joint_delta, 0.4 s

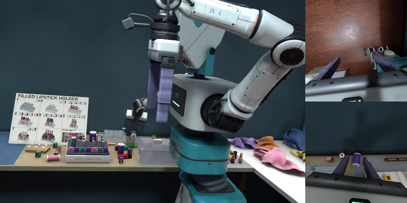R joints 78 110 -112 101 34 -62 118, 200 -783 862, -2 -72 -70, -99 11 -8, 55. L joints 13 136 9 100 140 -101 14, 305 398 1241, 0 0 -100, 0 -100 0, 128. Torso joints 376. Base. Camera 447 1082 1390, -18 -97 -18, -98 17 9

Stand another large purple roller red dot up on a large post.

R480437427447389493635489 B500500500
